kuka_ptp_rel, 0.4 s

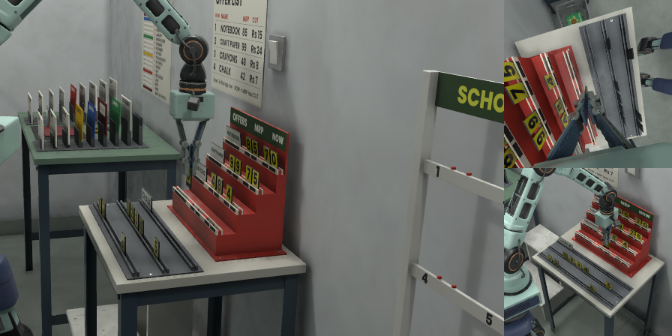R joints -26 37 -21 103 18 45 -112, 516 80 175, -1 0 -100, -96 -29 1, 3. Torso joints 432. Base. Camera 509 -1495 572, 10 97 -24, 99 -9 5

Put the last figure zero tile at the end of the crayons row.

PTP_REL {A1 8.02, A2 8.89, A3 -0.67, A4 -15.87, A5 1.70, A6 7.17, A7 -5.93}
GRIP(0.0)
